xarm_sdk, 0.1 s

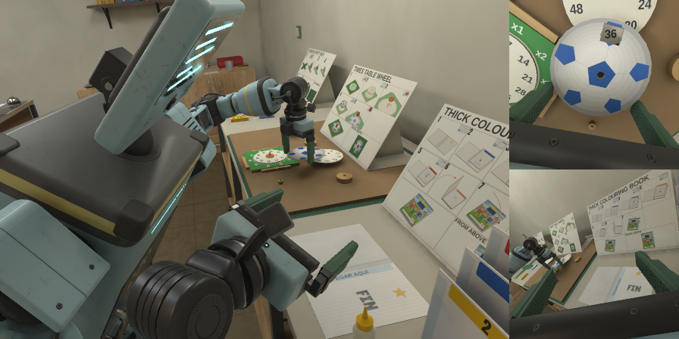R 433 -140 261, 52 84 -14, 78 -54 -33, 110. L 390 521 79, 2 0 -100, 67 -74 1, 108. Base. Camera 441 -524 520, -17 89 -42, 99 15 -9
right.set_servo_cartesian([432.9, -140.0, 261.0, -113.2, -69.2, -10.1])
right.set_gripper_position(850)
left.set_servo_cartesian([389.9, 521.2, 79.0, 179.3, -0.8, 42.4])
left.set_gripper_position(832)
base.move(0.0, 0.0, 0.0)

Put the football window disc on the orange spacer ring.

right.set_servo_cartesian([432.9, -140.0, 261.1, -113.2, -69.2, -10.1])
left.set_servo_cartesian([348.8, 549.5, 78.0, 179.5, -0.7, 35.4])
left.set_gripper_position(787)
base.move(-0.1, 0.0, 0.0)
